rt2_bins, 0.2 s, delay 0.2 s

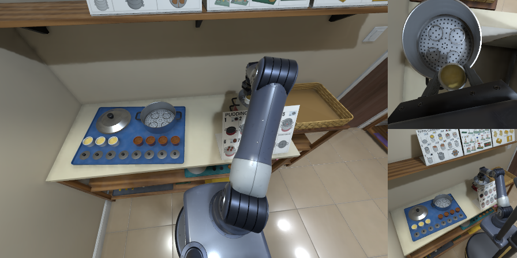R 638 -265 986, 12 -26 -96, -90 -43 0, 58. Base. Head -6 54. Camera 14 146 1593, 58 -6 -81, -10 -99 0

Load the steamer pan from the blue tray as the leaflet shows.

0 133 96 128 127 127 107 144 128 128 128 128 128
